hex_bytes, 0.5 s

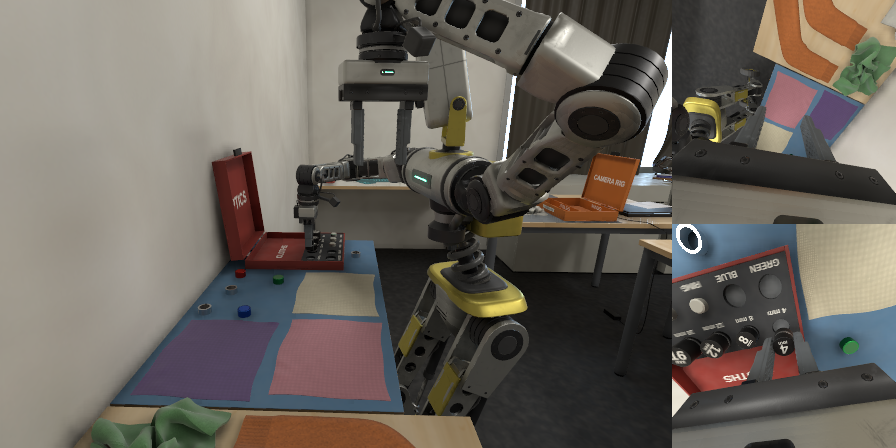R -85 379 1103, -1 100 0, -4 0 -100, 27. L 61 54 522, 0 100 0, -99 0 -14, 50. Base. Camera 466, 0 28 96, 100 0 0

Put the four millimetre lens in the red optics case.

8207D2877800800800CDA8008008008008008008C9800800800
